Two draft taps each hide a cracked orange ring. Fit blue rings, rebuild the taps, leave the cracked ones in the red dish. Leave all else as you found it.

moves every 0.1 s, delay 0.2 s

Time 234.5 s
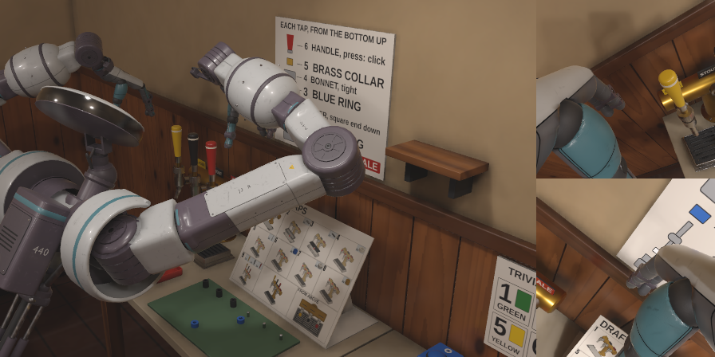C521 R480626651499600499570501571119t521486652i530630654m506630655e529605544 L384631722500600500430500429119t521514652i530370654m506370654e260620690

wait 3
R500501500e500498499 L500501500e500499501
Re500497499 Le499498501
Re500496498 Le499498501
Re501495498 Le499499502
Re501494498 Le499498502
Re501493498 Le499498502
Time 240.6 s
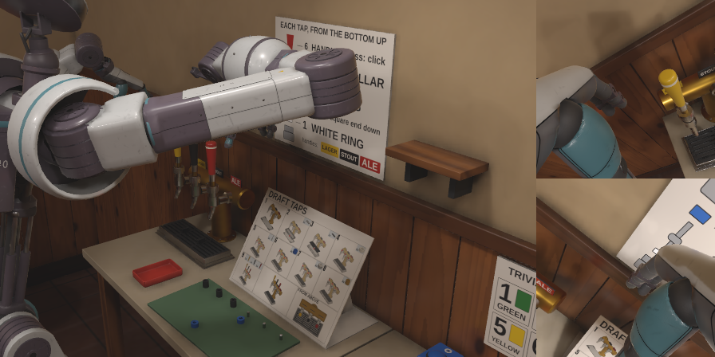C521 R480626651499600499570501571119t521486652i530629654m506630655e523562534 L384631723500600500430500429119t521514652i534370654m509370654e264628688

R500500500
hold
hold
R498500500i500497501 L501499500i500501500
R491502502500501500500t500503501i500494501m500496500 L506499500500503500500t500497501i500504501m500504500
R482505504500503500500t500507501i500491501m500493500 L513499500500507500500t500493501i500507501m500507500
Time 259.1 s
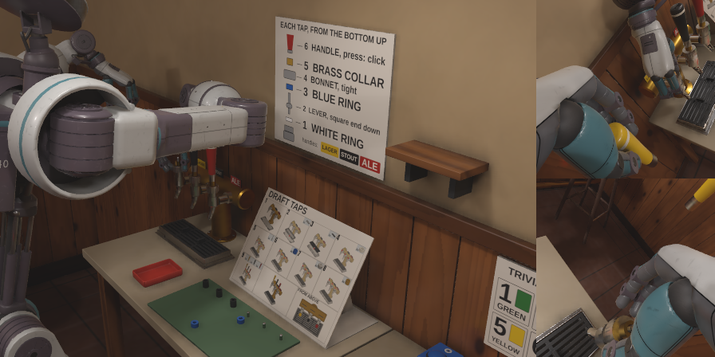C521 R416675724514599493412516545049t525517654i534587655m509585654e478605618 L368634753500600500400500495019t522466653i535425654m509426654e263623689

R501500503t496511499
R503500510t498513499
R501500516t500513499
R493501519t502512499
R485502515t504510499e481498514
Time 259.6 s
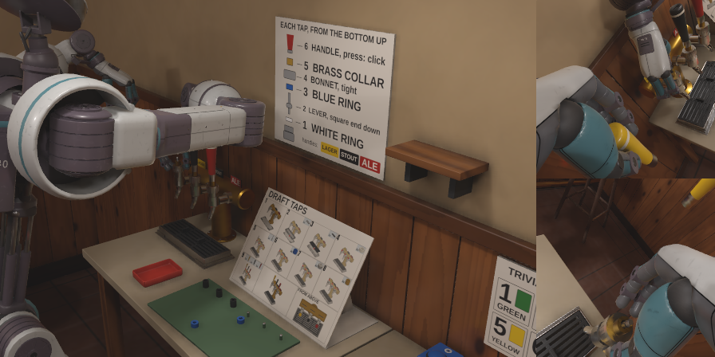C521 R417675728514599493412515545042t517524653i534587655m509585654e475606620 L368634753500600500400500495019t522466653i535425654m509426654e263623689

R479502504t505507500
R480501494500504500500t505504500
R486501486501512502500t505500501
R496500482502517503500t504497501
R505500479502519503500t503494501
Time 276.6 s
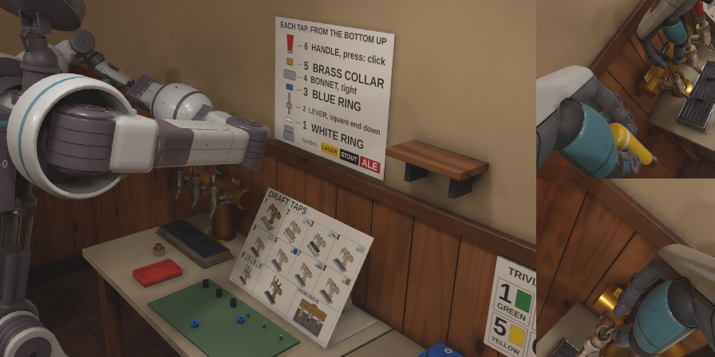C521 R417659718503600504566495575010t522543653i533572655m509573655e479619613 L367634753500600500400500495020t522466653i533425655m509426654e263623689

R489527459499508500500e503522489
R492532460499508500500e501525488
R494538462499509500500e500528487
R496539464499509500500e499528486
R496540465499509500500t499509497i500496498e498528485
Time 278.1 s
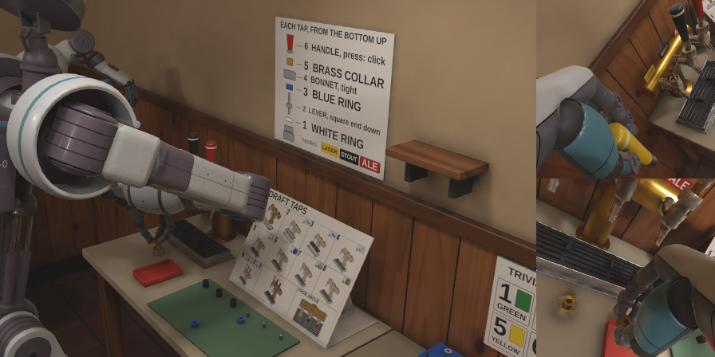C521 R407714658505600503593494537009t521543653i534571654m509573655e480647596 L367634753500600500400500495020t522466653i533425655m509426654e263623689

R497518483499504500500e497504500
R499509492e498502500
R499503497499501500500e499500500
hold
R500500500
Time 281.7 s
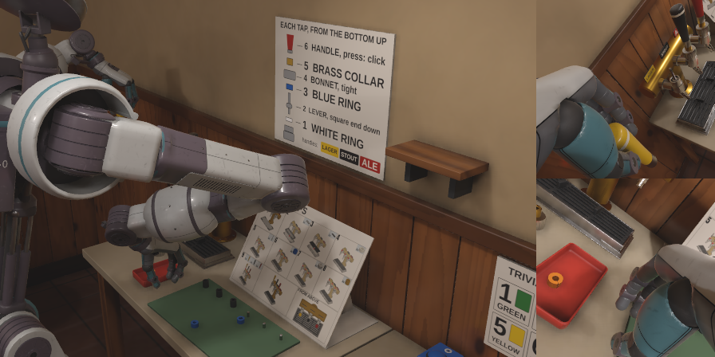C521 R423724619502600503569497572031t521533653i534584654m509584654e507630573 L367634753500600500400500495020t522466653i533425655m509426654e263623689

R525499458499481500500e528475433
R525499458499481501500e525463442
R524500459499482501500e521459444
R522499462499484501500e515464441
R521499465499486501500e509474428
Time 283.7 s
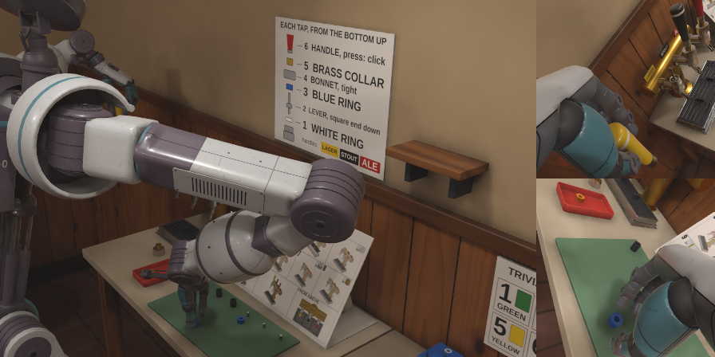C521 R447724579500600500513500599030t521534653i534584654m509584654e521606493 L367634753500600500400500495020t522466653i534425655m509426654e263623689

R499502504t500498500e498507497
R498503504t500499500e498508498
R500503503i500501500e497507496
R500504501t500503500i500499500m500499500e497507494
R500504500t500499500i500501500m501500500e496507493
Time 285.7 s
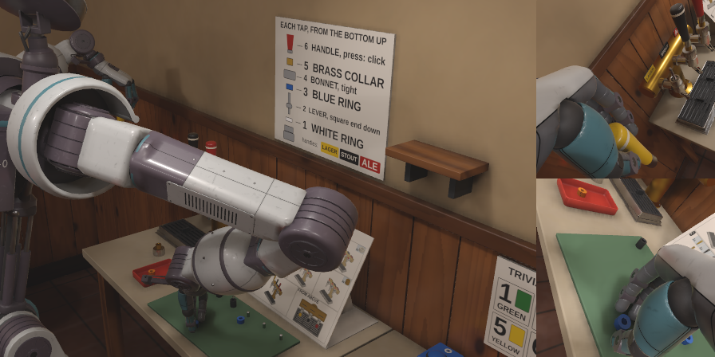C521 R446729581500600500513500599025t521536653i533580654m509580655e517616486 L367634753500600500400500495020t522466653i534425655m509426654e263623689

Rt500505500i500495500m500494500
hold
R500501500t500505500i500495500m500495500
Rt500506500i500495500m500494500
Rt500506500i500495500m500494500
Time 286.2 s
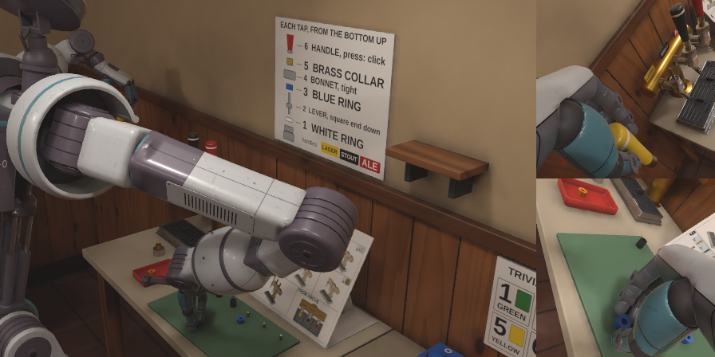C521 R446729580500600500513501599017t521538654i534575655m509574655e517616486 L367634753500600500400500495020t522466653i534425655m509426654e263623689

Rt500507499i500495500m500495500
Rt500504499i500495500m500499500
Rt501508498i500499499m500498499
Rt501512497i499498499m500496498
Rt502516496i499497498m499494497
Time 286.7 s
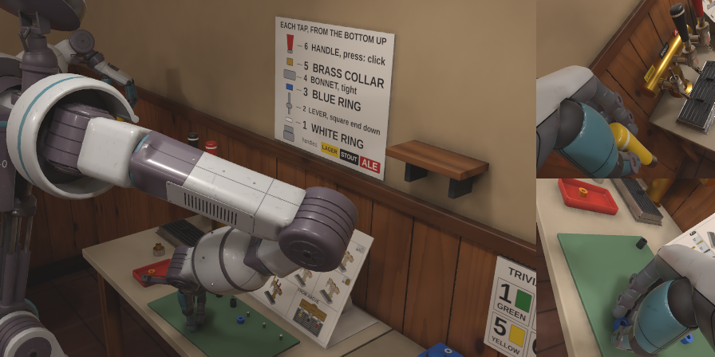C521 R446729580500600499513501599011t521538654i534570655m509570655e517616486 L367634753500600500400500495020t522466653i534425655m509426654e263623689

hold
R501500501i499495498
R500498501t501514496i499494498m500495498e498502495
R500495500e496502491
R500491500e496500489
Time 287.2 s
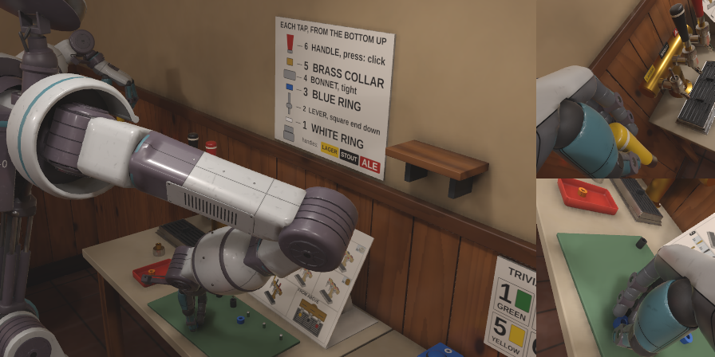C521 R446729581500600500513500599008t521542654i534572655m509569654e516616486 L367634753500600500400500495020t522466653i534425655m509426654e263623689

R500488500e496498488
R499485499e494498485
R500485500e495498486
hold
hold
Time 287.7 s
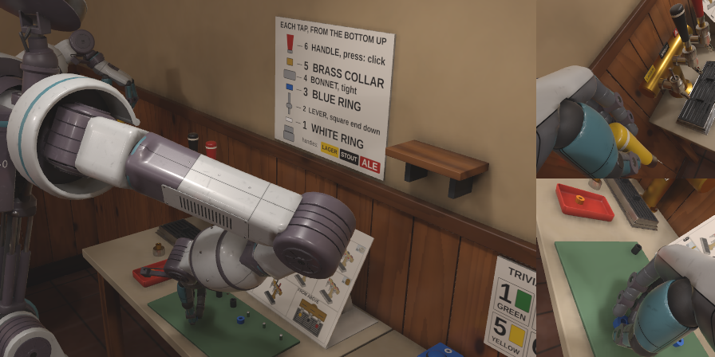C521 R446722581500600500513500599008t521542654i534572655m509569655e514615479 L367634753500600500400500495020t522466653i534425655m509426654e263623689

hold
R500500500
R499498502
R498495509500501500500
R497491521500502500500
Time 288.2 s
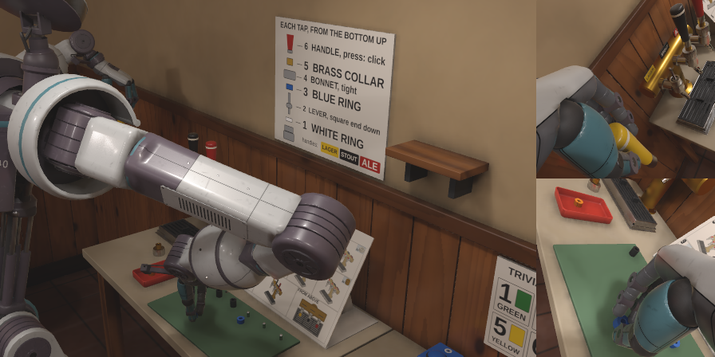C521 R446722581500600500513500599008t521542654i534572655m509569655e514615479 L367634753500600500400500495020t522466653i534425655m509426654e263623689

R494486534500503500500
R491482544500503500500e513511551 Lt504478494m499507497
R488479549500504500500e513511560
R487478550500504499500e510510564
R486478550500504499500e507509564
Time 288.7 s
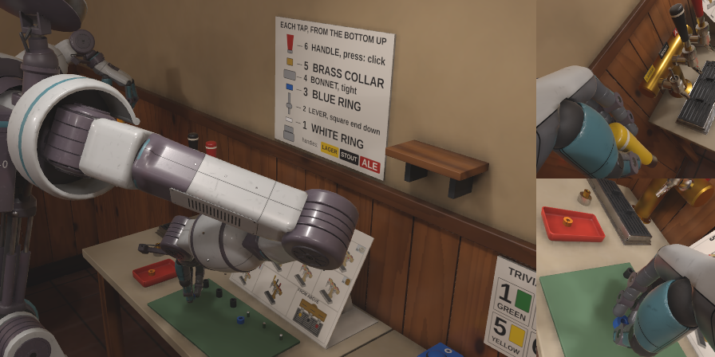C521 R442714599499600500518500598008t521542654i534572655m509569655e519620500 L367634753500600500400500495020t522466653i534425655m508426654e263623689

R485477549500504500500t500511497i498492498e504506564
R485476549500505500500e501505563
R485476549500504500500e498503562
R485476549501504500500e495500561
R484476548501505499500e492498560
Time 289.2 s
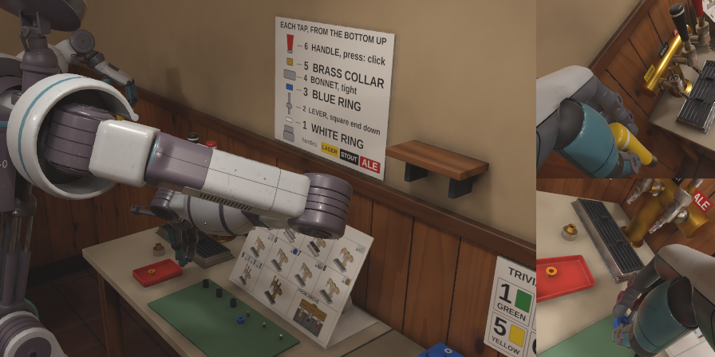C521 R434702625500600499526501597008t521542654i534571655m509569655e520623533 L367634753500600500400500495020t522466653i534425655m508426654e263623689

R484475548501505499500e489497558
R485474548500505500500e488495555
R485476548500505500500e486494553
R486475549501505500500e484492551
R487474549501505499500e482491548
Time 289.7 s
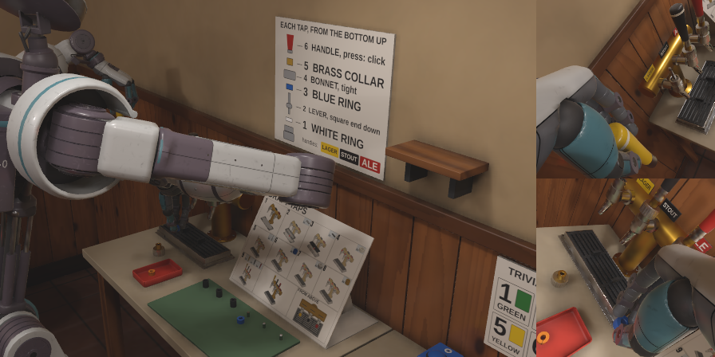C521 R426689651500600499535501594008t521542654i534571655m509569655e514621564 L367634753500600500400500495020t522466653i534425655m508426654e263623689

R487475548500505500500e481492546
R488474549501506500500e480489544
R490475549501506500500e478489542 L500500500
R491475549501506500500e477488540
R493475550500507499500e476488538
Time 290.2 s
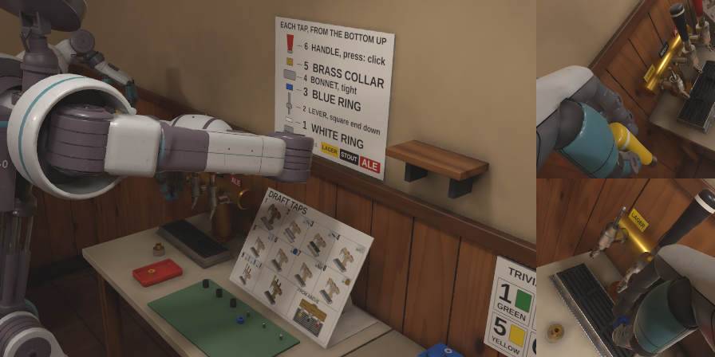C521 R419675677500600500544500590008t521542654i534571655m509569655e503616588 L367634753500600500400500495020t522466653i534425655m508426654e263623689

R495476550501507499500e475488536
R498476551501507500500e476487533
R501479551501508500500e475488531
R504480551501508500500e475488529
R507484547501508500500e476489525
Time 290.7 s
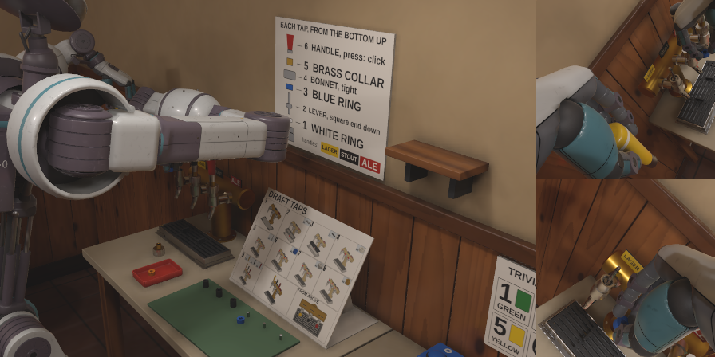C521 R416663704500600499556501583008t521542654i534571655m509569655e490609607 L367634753500600500400500495020t522466653i534425655m508426654e263623689

R509491538501507499500
R508499525502505499500 Lt503477493i497515494m500507497
R505504512
hold
hold
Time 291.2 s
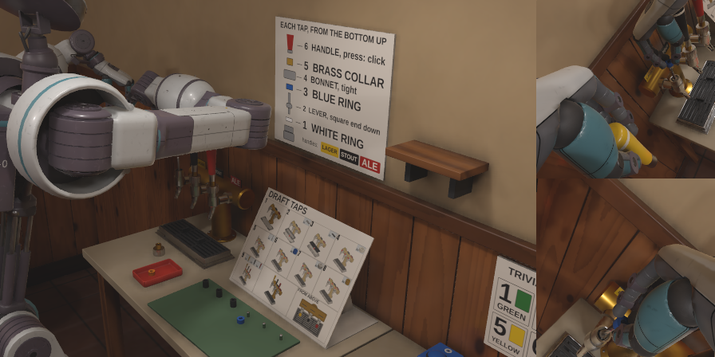C521 R419659722500600499565501576008t521542654i534571655m509569655e480606616 L367634753500600500400500495020t522466653i534425655m508426654e263623689

Lt503475493i497516494m500508497
hold
R500501500500501500500
hold
R500501501
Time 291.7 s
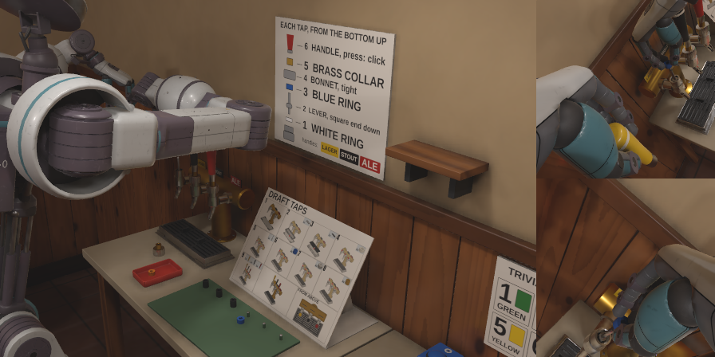C521 R420659722500600500565500576008t521542654i534571655m509569655e480607615 L367634753500600500400500495020t522466653i534425655m509426654e263623689

R500502501
R500504500 Lt503476493
R500505500
R500506500
R500506500
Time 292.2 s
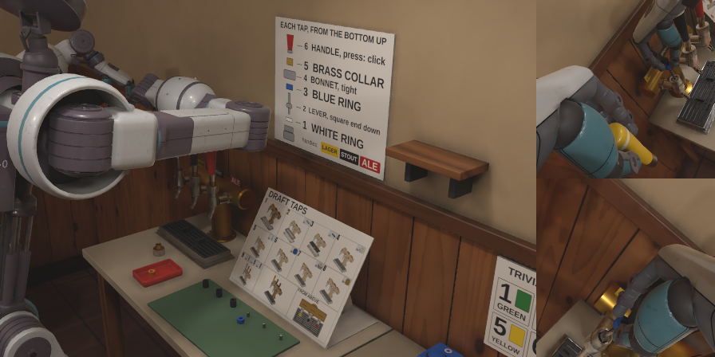C521 R420661722500600500565500576008t521542654i534571655m509569655e480608615 L367634753500600500400500495020t522466653i534425655m509426654e263623689

R500506500
R500505500
R500504500t501511497i498492497
hold
hold
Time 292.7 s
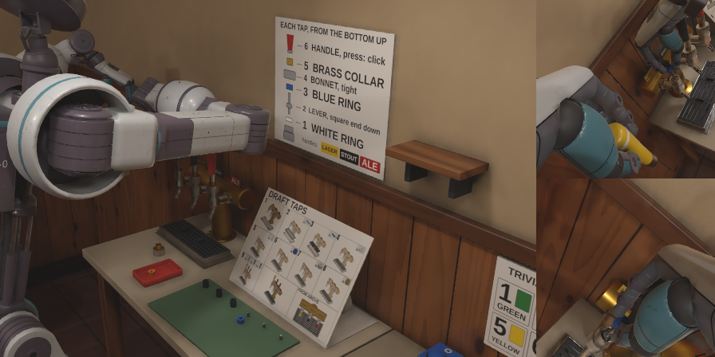C521 R420664722500600500565500576008t521542654i534571655m509569655e480609615 L367634753500600500400500495020t522466653i534425655m509426654e263623689

hold
R500506500
R500512500e500503500
R500516500
R500515500
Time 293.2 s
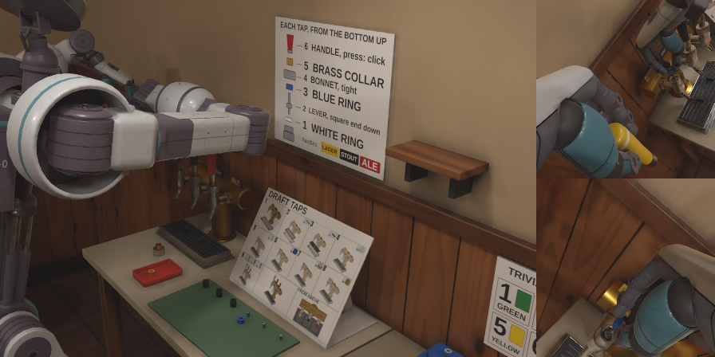C521 R419666722500600500565500576008t521541654i534571655m509569655e480610615 L367634753500600500400500495020t522466653i534425655m509426654e263623689

R500515500
R500513500t501509498i499494498m500496499
R500508500t500503499i500498499m500499499
Rt500499500i500501500m500501500
hold
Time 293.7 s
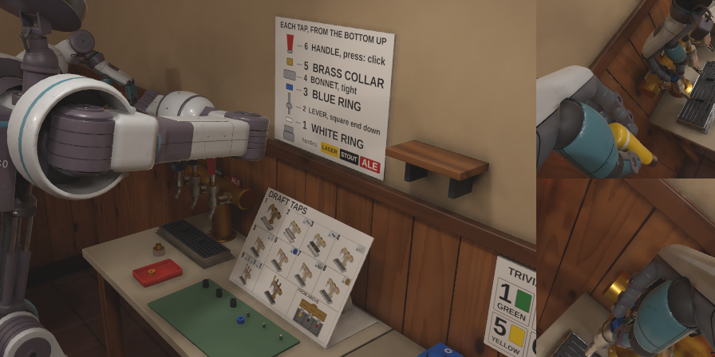C521 R419673722500600500565500576009t521540654i534571655m509569655e479614615 L367634753500600500400500495020t522466653i534425655m509426654e263623689

Ri500501500m500501500
Rt500499500i500501500m500502500
Rt500497500i500503500m500504500
Rt500495499i500507500m500510500
Rm500511500
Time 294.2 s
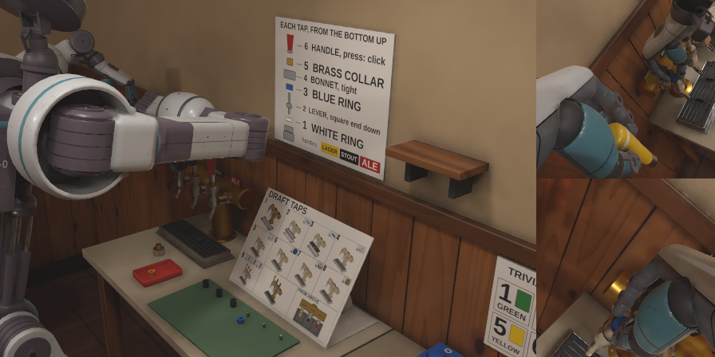C521 R419673722500600500565500576014t521538654i534573655m509571654e479614615 L367634753500600500400500495020t522466653i534425655m509426654e263623689

Rt501500499i500504500m500510500
Rt501502500m500502500
Ri500499500m500498500
Rt500502500m500496500
hold
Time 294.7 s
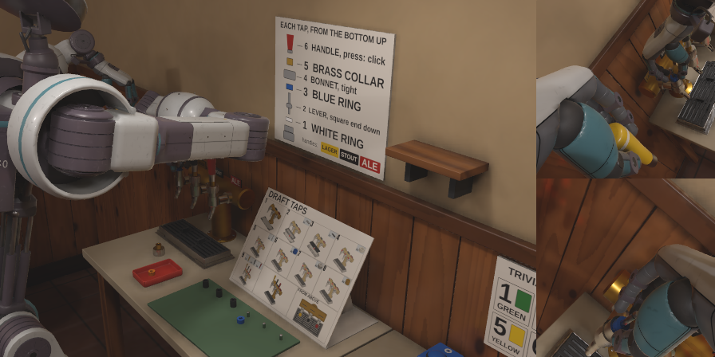C521 R420673722500600500565500576023t521537653i534579655m509581654e479614615 L367634753500600500400500495020t522466653i534425655m509426654e263623689

hold
R500493500t500498500i500502500m500502500
R500485500t500495500i500506500m500506500
R500480500500499500500t500491500i500509500m500509500e503487501
R499479498499497500500t500489500i500511500m500511500e504485500
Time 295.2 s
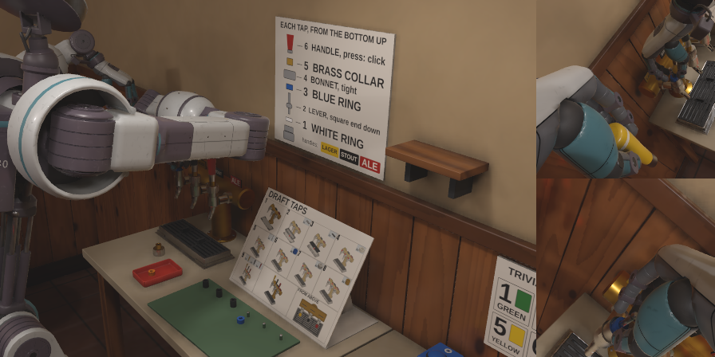C521 R420670722500600500565500576024t521536653i534580655m509580654e479613615 L367634753500600500400500495020t522466653i534425655m509426654e263623689

R495474493499494500500e507485497
R491473486499491501500e510486494
R487482478499490501500e513492490
R483495471499489501500e514499488
R482513466499488501500e514509485
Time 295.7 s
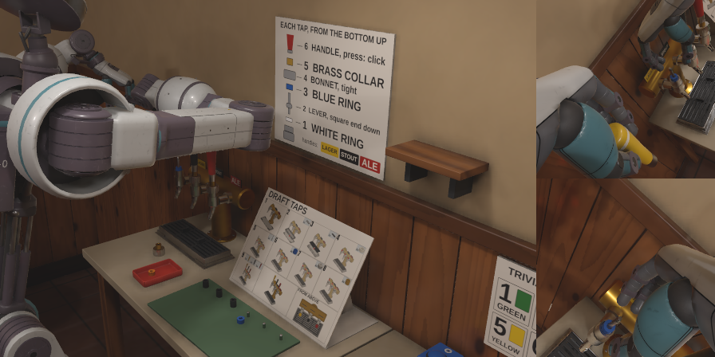C521 R416658717500600499555501583046t521525653i534591655m509591654e484606613 L367634753500600500400500495020t522466653i534425655m509426654e263623689

R484526465499487501500e514515483
R487537468498487501500e513520481
R490542472498487501500e511522482
R492546476499487501500e510523482
R494548479499486500500e509523481
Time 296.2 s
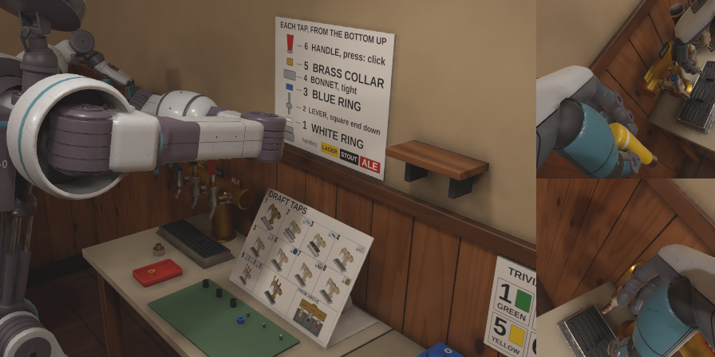C521 R408672699499600497535503594046t521525653i534591655m509591654e491613604 L367634753500600500400500495020t522466653i534425655m509426654e263623689

R495549481499486500500e507523482
R496549482499487501500e506521482
R497550483499487501500e505522483
R498549485499487501500e504520484
R499548486499487501500e503519485
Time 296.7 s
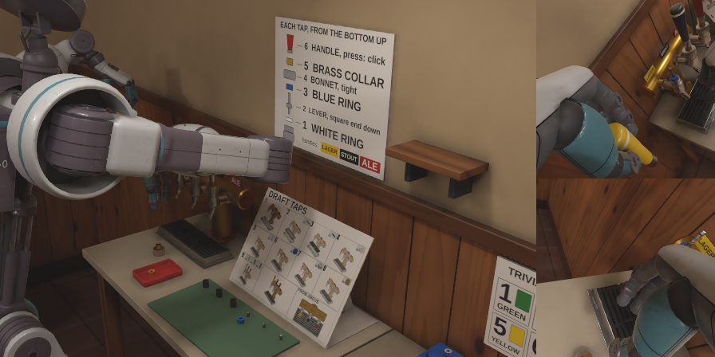C521 R406698689500600496510504599046t521525653i534591655m509591654e495625595 L367634753500600500400500495020t522466653i534425655m509426654e263623689

R499545487500488501500e502517487
R500535490500491500500
R500524493500494500500
R501511498
hold
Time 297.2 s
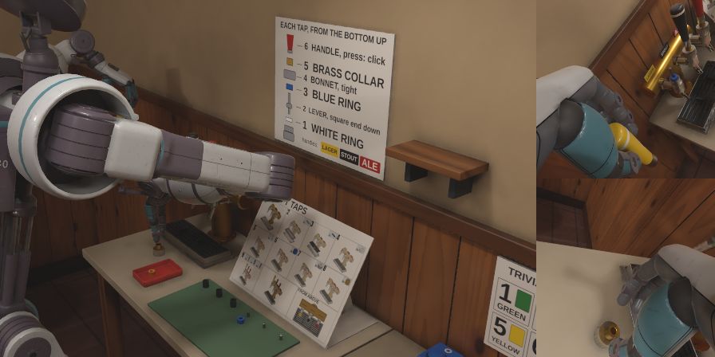C521 R405719683501600495491505599046t521525653i534591655m509591654e495633590 L367634753500600500400500495020t522466653i534425655m509426654e263623689

hold
hold
R499508499
R499515498
R499520498e496509498
R500519500t500503500i500497500m500499500
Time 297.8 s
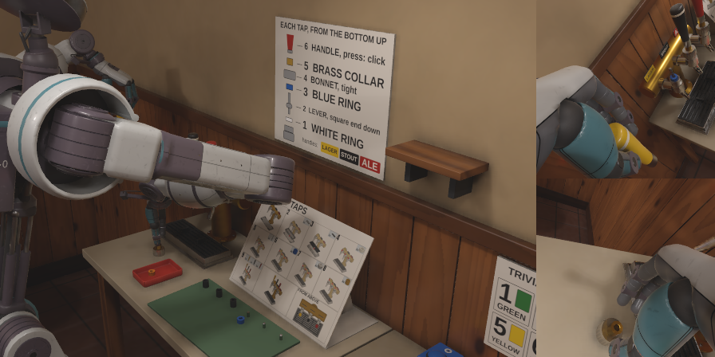C521 R405722683501600495491505599046t521525653i534591655m509591654e494636589 L367634753500600500400500495020t522466653i534425655m509426654e263623689

R500517500t500504500i500496500m500496500
R500514499t501507499i499497499m500498499
R501507500t500501500i500498500m500499500
hold
Rt500505499i500496500m500497500
